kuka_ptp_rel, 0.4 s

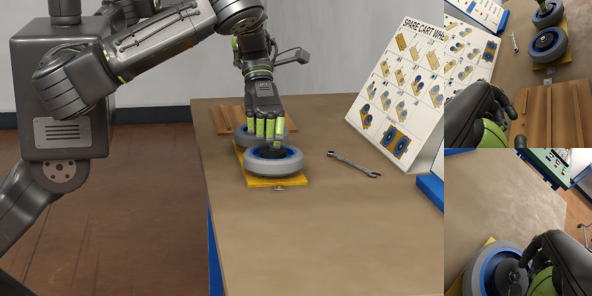R joints 117 4 -118 95 108 -100 165, 424 -63 52, 0 0 -100, 7 -100 0, 12, tips 17 28 106, 17 66 108, 7 43 73, -10 41 62, -21 39 56. L joints 129 80 -119 97 124 -72 -45, 425 370 119, -1 -1 -100, -50 86 0, 11, tips 17 -28 106, 17 -66 108, 6 -44 74, -9 -40 66, -21 -39 59. Torso joints 330. Base. Camera 206 -1455 508, 8 95 -31, 100 -9 -2

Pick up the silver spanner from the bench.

R: PTP_REL {A1 4.23, A2 4.69, A3 1.59, A4 11.91, A5 -11.84, A6 5.90, A7 -17.28}
R: SET_ring({ring_x 0.0, ring_y -0.1, ring_z 2.6})
R: SET_little({little_x -0.1, little_y 0.2, little_z 1.0})
L: PTP_REL {A1 -0.06, A2 -0.02, A3 -0.03, A4 -0.01, A5 0.00, A6 0.07, A7 -0.04}
L: GRIP(11.6)
